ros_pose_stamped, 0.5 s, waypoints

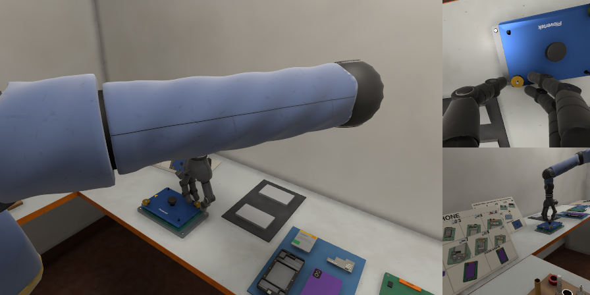R 648 -238 61, 0 0 -100, 43 90 0, 37, tips 0 -30 176, 15 31 178, -15 28 178. Base. Camera -61 -608 695, 82 34 -47, 40 -91 4
pose: {position: {x: 0.6482, y: -0.2381, z: 0.0607}, orientation: {x: 0.219, y: 0.976, z: -0.002, w: 0.001}}
gripper: {position: 0.0371}
thumb: {thumb_x: 0.0000, thumb_y: -0.0297, thumb_z: 0.1763}
index: {index_x: 0.0152, index_y: 0.0315, index_z: 0.1776}
middle: {middle_x: -0.0152, middle_y: 0.0283, middle_z: 0.1779}
base: {forward: 0.0000, left: 0.0000, turn_left: 0.000}

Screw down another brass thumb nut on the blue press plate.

pose: {position: {x: 0.6471, y: -0.2351, z: 0.0798}, orientation: {x: 0.194, y: 0.981, z: -0.001, w: 0.000}}
gripper: {position: 0.0357}
thumb: {thumb_x: 0.0000, thumb_y: -0.0304, thumb_z: 0.1762}
index: {index_x: 0.0152, index_y: 0.0288, index_z: 0.1776}
middle: {middle_x: -0.0152, middle_y: 0.0283, middle_z: 0.1783}
base: {forward: -0.0001, left: 0.0001, turn_left: 0.000}
